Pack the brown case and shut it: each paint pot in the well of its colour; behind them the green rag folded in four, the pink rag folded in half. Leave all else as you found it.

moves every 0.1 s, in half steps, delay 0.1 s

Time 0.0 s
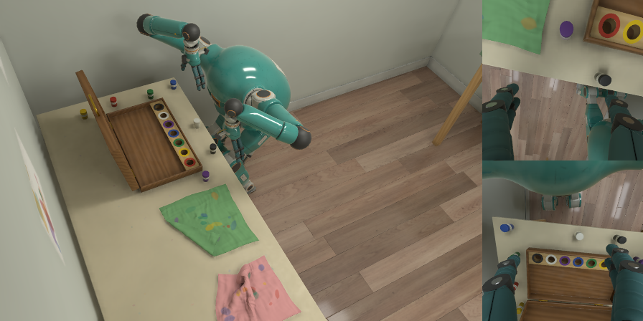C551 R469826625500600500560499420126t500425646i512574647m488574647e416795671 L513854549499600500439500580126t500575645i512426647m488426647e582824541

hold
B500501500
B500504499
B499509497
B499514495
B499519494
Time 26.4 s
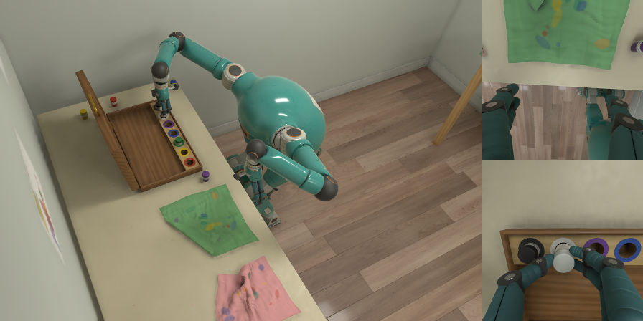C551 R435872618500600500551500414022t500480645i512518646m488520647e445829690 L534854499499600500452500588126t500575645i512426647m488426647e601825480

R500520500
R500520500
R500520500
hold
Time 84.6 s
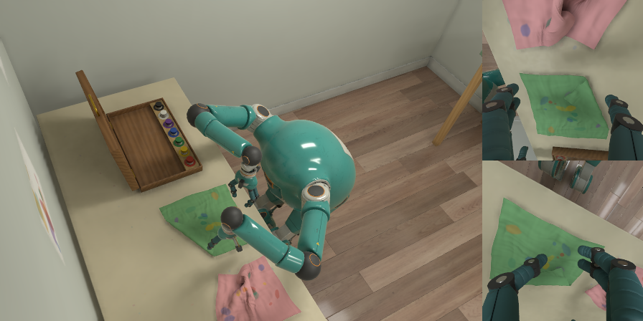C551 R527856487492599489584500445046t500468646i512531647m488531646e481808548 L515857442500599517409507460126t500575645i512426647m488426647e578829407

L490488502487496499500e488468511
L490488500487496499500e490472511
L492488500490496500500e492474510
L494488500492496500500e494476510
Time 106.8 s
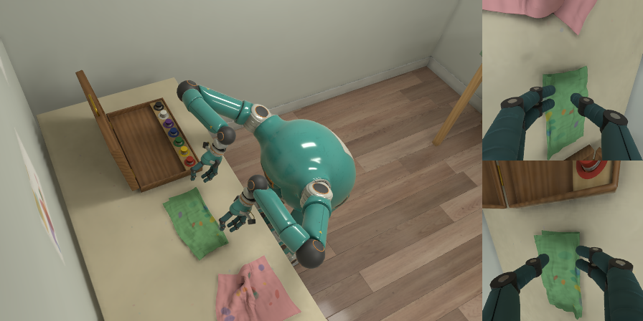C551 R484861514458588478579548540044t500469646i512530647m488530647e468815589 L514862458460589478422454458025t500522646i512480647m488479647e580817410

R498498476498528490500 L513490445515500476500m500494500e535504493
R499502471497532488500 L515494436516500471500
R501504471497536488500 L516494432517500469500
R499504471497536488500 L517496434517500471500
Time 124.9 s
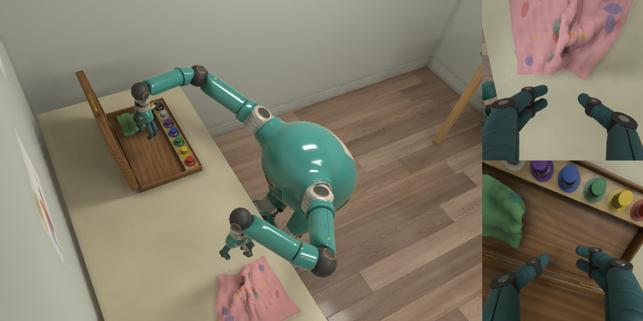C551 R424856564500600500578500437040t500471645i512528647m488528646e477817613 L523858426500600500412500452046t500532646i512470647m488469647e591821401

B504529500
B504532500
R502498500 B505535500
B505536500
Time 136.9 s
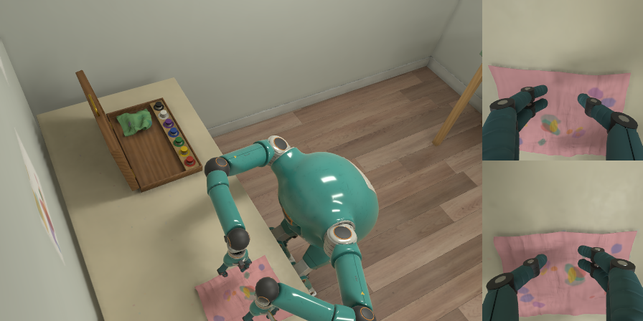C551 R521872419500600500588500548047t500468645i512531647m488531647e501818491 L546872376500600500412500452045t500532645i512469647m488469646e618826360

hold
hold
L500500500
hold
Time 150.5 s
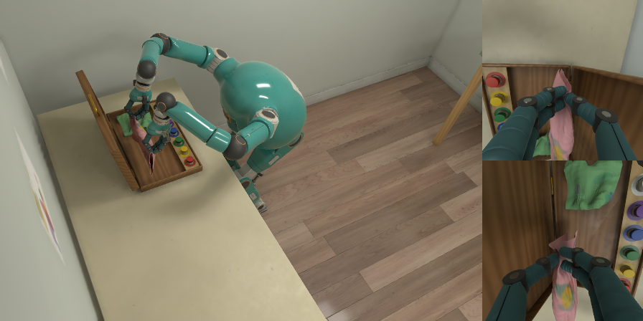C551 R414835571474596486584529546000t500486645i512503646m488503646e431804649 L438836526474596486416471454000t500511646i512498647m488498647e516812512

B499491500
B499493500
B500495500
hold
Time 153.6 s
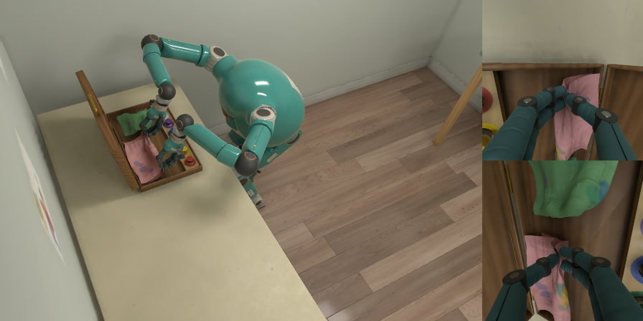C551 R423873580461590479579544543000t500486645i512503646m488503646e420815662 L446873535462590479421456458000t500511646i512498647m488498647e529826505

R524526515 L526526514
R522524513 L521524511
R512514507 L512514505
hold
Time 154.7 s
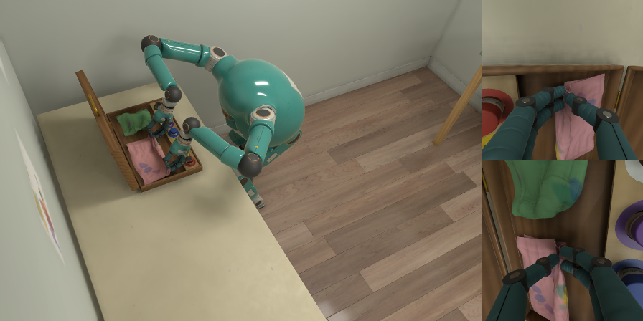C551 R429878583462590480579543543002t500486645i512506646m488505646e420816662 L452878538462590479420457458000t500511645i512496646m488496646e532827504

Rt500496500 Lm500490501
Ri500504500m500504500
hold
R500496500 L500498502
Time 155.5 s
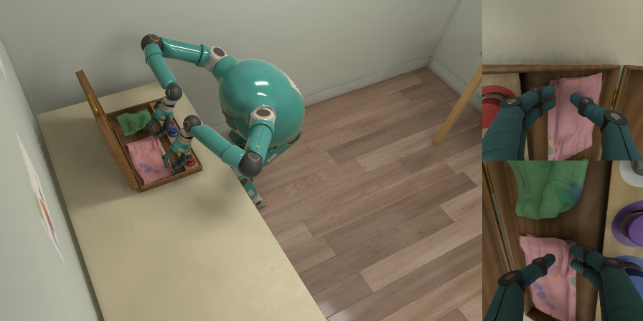C551 R430874583462590479579543543022t500480645i512519647m488519647e420813663 L453873539462590479420457458022t500520645i512481646m488481647e533825504

R504424501e517460510 L507426502
R500410498499500502500 L506416499t500505500i500496500m500495500
R490402492496500507500 L517426487504500493500t500512500i500488500m500488500
R478404485495500512500e514476499 L532444471507500488500
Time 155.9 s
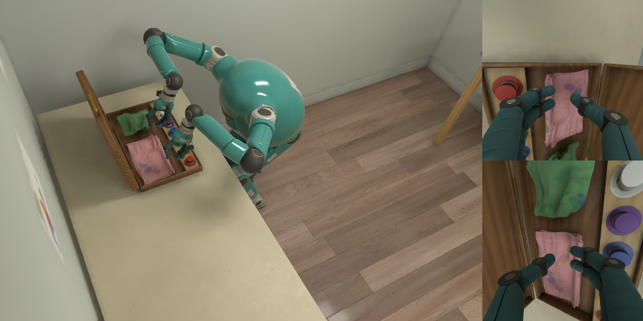C551 R431858584461590479579544543022t500480645i512519647m488519647e423807665 L455859539462590479421456458024t500521645i512480646m488480647e534821505

R465408476490500517500e511486493 L550466452510500481500
R457412469487502524500 L565486440513500476500i500497500
R455414468486502526500 L574494434516500471500e556506494
R455414468486500526500 L576496432516498471500e549502498
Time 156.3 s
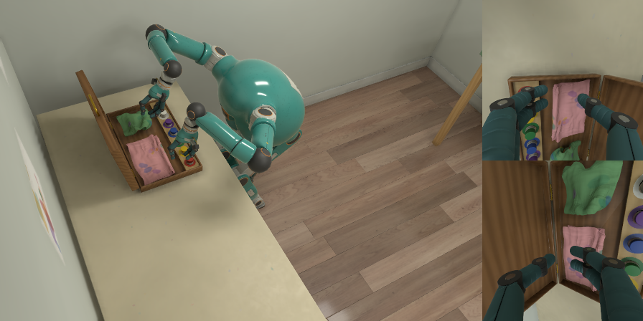C551 R422836578448581473572558538022t500480645i512519647m488519647e427801663 L467851528477596488415474454045t500532645i512469646m488470647e545820504

R455414468486498526500e509494485 L571496437514498474500
R453414468486500526500e506498484 L564498443513500476500
R453418468486500526500e508498482 L549498455510500481500
R455414468486500526500e508500482 L532498471507500486500
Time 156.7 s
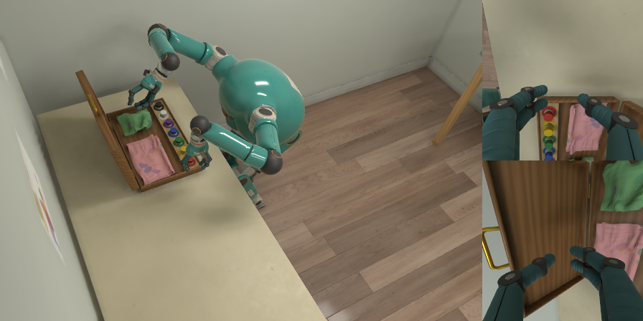C551 R413819572436569466561572533022t500480645i512519647m488519647e429800661 L481850516493600497412493452046t500532645i512469646m488469647e552821504

R455416468486500526500e509500479 L517500485
R453420468485500524500e509502477
R453436468487500522500e507504478
R451458469490500517500e505506480
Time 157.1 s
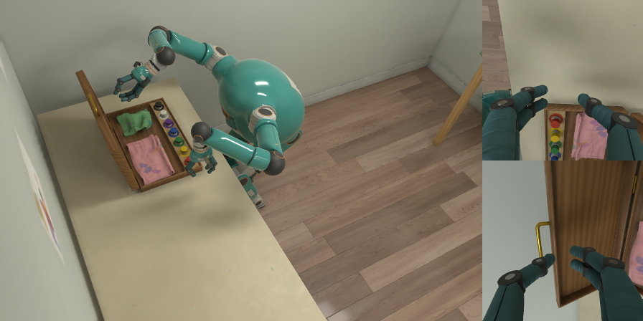C551 R402800565425552460546585525022t500480645i512519647m488519647e431799656 L486850512500600500412500452046t500532645i512469646m488469647e553821504

R454486472494500510500
R459506475497500505500
R471510484
R486506493
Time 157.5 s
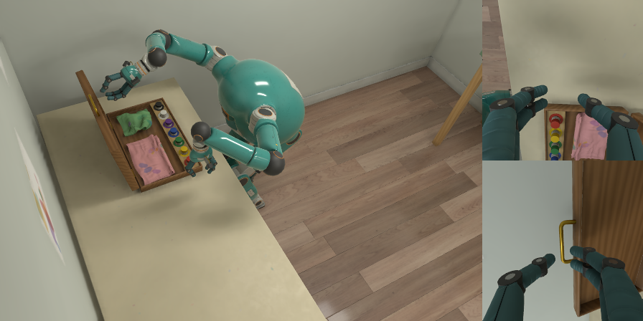C551 R391796559421544458539590520022t500480645i512519647m488519647e432802651 L486850512500600500412500452046t500532645i512469646m488469647e553821504

R498502499
hold
hold
hold
R504512507503500495500t500491500i500508500m500508500
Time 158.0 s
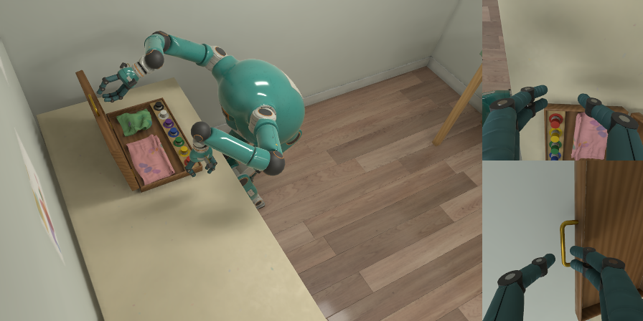C551 R391796559421544458539590520022t500480645i512519647m488519647e432802651 L486850512500600500412500452046t500532645i512469646m488469647e553821504

R508524516507502488500t500483500i500517500m500517500
R511538526509504479500
R515550533512504472500
R516558539515504468500
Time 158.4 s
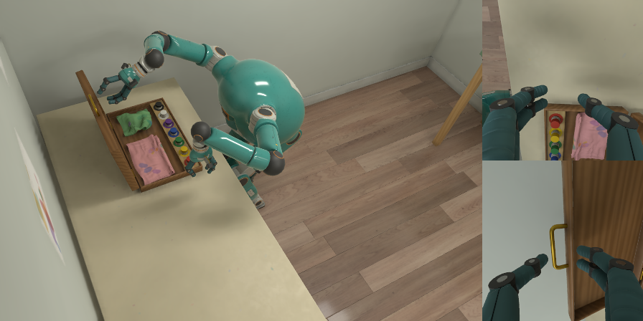C551 R392801562424552461546585523048t500466646i512532647m488532647e430803652 L486850512500600500412500452046t500532645i512469646m488469647e553821504

R518562541514506466500
R519564543514506466500
R519566543516506465500
R517564543516506465500
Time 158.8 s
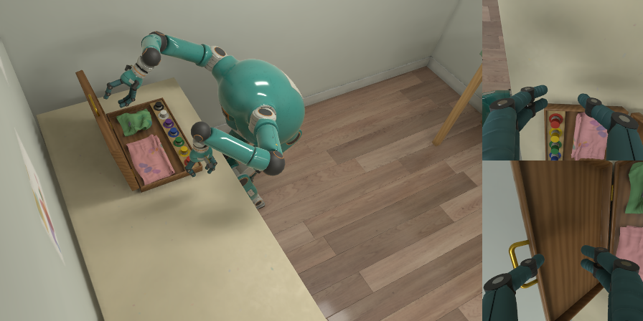C551 R397815571439573469567569529056t500463645i512536647m488536647e427806656 L486850512500600500412500452046t500532645i512469646m488469647e553821504

R516564541516506465500e485516514
R516564541516504465500
R516564541516504465500
R517566543516506465500e484520518
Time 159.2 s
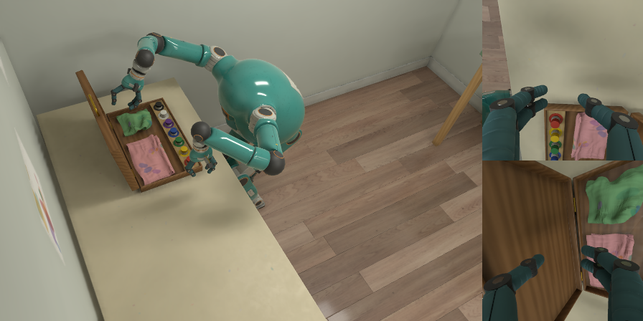C551 R401829580459589480583545533056t500463645i512536647m488536647e423811659 L486850512499600500412499452046t500532645i512469646m488469647e553821504

R518566541516506467500e487514524
R516564541516506467500e489510523
R516568541514506466500e485518524
R513574536511504470500e481532521
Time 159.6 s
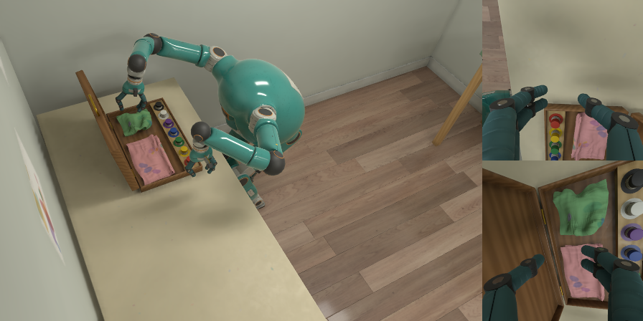C551 R406844589482598493592519533056t500463645i512536647m488536647e420814663 L486850512500600500412500452046t500532645i512469646m488469647e553821504

R511580526511502477500e481540515
R508574515507502486500
R504560507
R500536502
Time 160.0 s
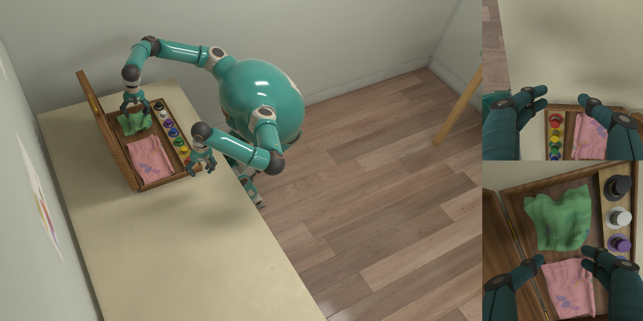C551 R409860595500600500595500532056t500463645i512536647m488536647e416822667 L486850512500600500412500452046t500532645i512469646m488469647e553821504

R500514500
R500504500
hold
hold
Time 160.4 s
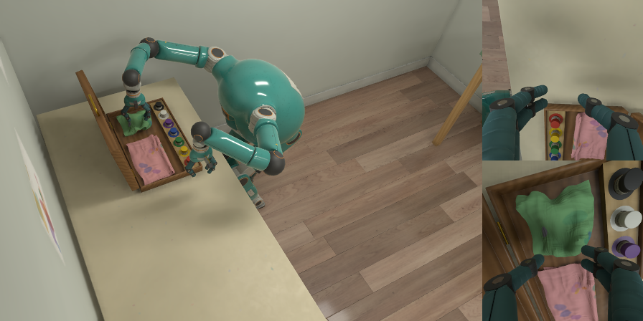C551 R409865596500600500595500531056t500463645i512536647m488536647e415824668 L486850512500600500412500452046t500532645i512469646m488469647e553821504

hold
R500512500
R500526502
R499542502
R497550503
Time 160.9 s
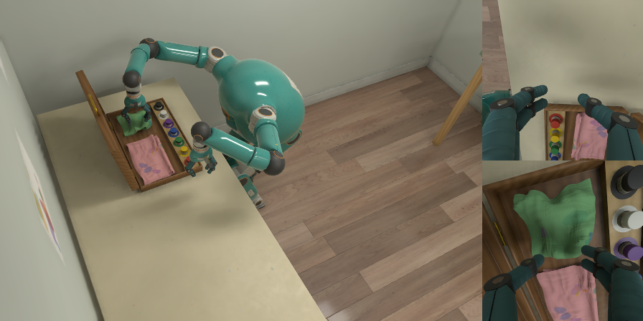C551 R409868596500600500595500531056t500463645i512536647m488536647e415826669 L486850512500600500412500452046t500532645i512469646m488469647e553821504

R499546504
R499538502e496514507
R500532502e498508507
R500528500
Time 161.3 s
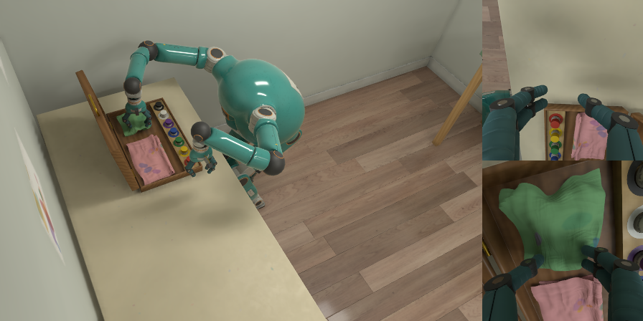C551 R408878596500600500595500531056t500463645i512536647m488536647e413830670 L486850512500600500412500452046t500532645i512469646m488469647e553821504

R500520500
R500510500
hold
hold
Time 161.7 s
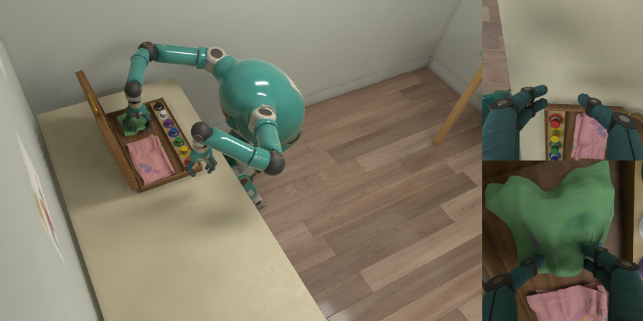C551 R408882596500600500595500531056t500463645i512536647m488536647e413832671 L486850512500600500412500452046t500532645i512469646m488469647e553821504

R500504500
R500506500
hold
Rt500499500
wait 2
R502504501t500498500i500503500m500501500
R504504501t500488500i500512500m500511500
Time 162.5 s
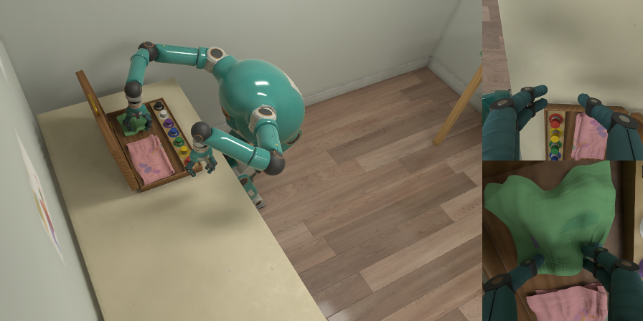C551 R408882597500600500595500531056t500463645i512536646m488536647e413832671 L486850512500600500412500452046t500532645i512469646m488469647e553821504

R505504503t500480499i500521499m500520499
R505504503t500479499i500522499m500521499
R505504503t500484499i500518499m500510500
R507502502t500493500m500501500
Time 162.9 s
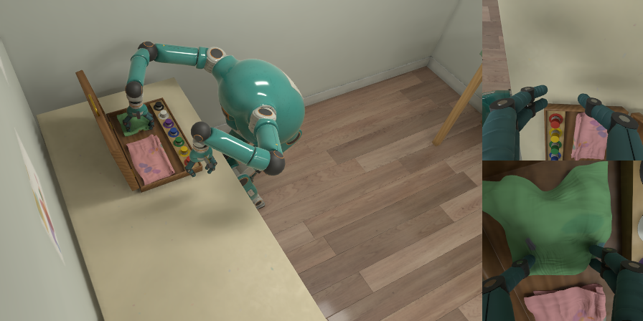C551 R409883597500600500595500531089t500446645i512551646m488552646e413832671 L486850512500600500412500452046t500532645i512469646m488469647e553821504

R507500502t500503500i500507499m500496500
R507500502t500509501i500503500m500499500
R506500500t500513501i500494501m500497501
R506500500t500516501i500487502m500493501
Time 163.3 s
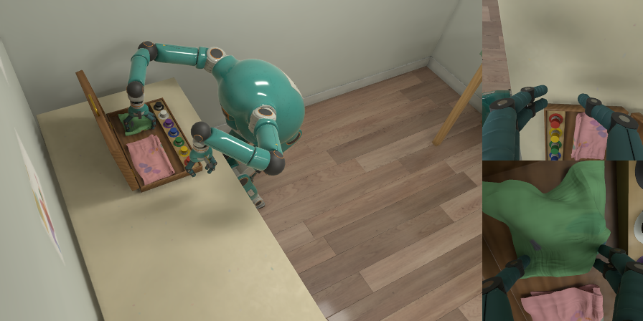C551 R410883597500600500595500531097t500443645i512561646m488553646e413832672 L486850512500600500412500452046t500532645i512469646m488469647e553821504

R507500502t500521499i500481501m500487500
R505498503t500522498i500482501m500485500
R502486501t500513498i500488500m500491500
R500466500t500503500m500496500
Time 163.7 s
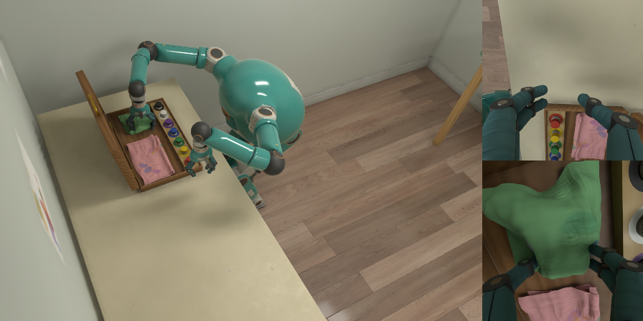C551 R412882598500600500595500531062t500465645i512545647m488542647e413832672 L486850512500600500412500452046t500532645i512469646m488469647e553821504

R500444498t500506499i500490498m500491498
R500432498t500504500i500492499m500493499
R500442500t500503500i500495499e509468494
R500458500t500491502i500502501m500503501
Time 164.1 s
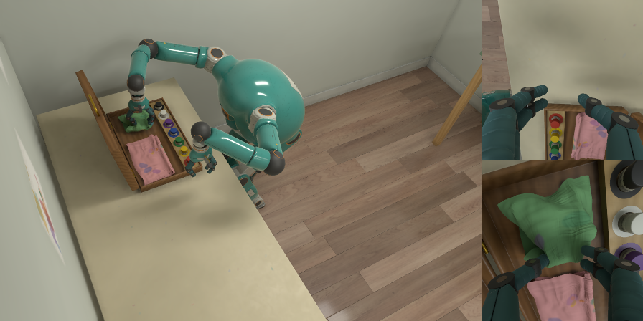C551 R412872598500600500595500531044t500473644i512534646m488533646e414828671 L486850512500600500412500452046t500532645i512469646m488469647e553821504

R500478500t500482502i500511501m500512501
Rt500476501i500519501m500519501
Ri500516500m500516500
hold
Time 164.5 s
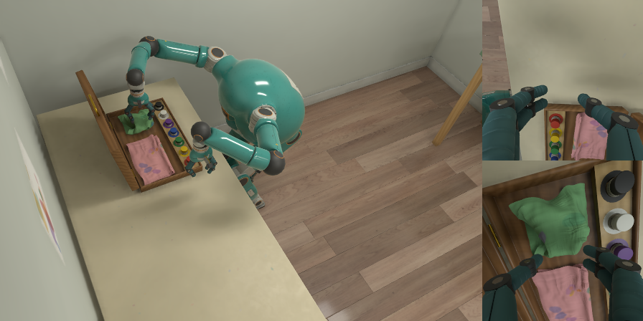C551 R412866598500600500595500531068t500457646i512542647m488542647e415824671 L486850512500600500412500452046t500532645i512469646m488469647e553821504

hold
R499500502500506500500t500510500i500493500m500492500
R500500506500512500500t500515500i500489500m500489500
R501500512500520500500t500512500i500489500m500489500
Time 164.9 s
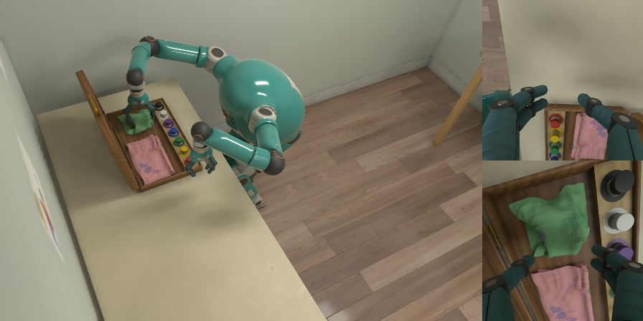C551 R412866598500600500596500530084t500450646i512550647m488550647e415824671 L486850512500600500412500452046t500532645i512469646m488469647e553821504

R502498516500528500500i500489500m500488500
R501498520500534500500i500488500m500488500
R501498520500536500500t500507500i500488500m500488500
R501500520500536500500t500511500i500489500m500494500
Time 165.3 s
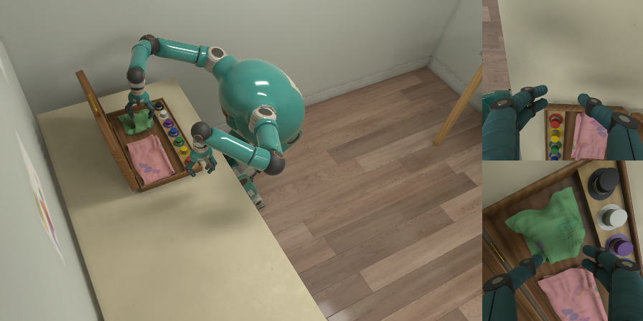C551 R412866601500600500599500510058t500461646i512536647m488535647e414824674 L486850512500600500412500452046t500532645i512469646m488469647e553821504

R501498520500536500500t500511500i500494500m500494500e501490522
R501498520500534500500t500506500i500496500m500495500e502490524
R501498522500534500500t500503499i500497499m500497499e501492522
R501500522500536500500i500499500m500498500
